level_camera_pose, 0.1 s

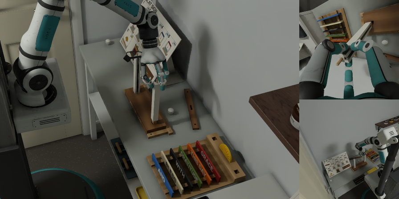R 68 1108 1263, 16 87 -47, 77 19 61, 58, tips 0 -18 146, 18 -5 146, 42 58 147, -14 17 148, -68 -22 147. Base. Camera 1360, 3 69 73, 100 -4 0
R517777566516587453577519561058t500500500i500500500m500500500r500500500l500500500 B500500500

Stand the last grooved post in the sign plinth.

R516777567516587453577519561043t500502499i499499500m500500499r502496498l499500500
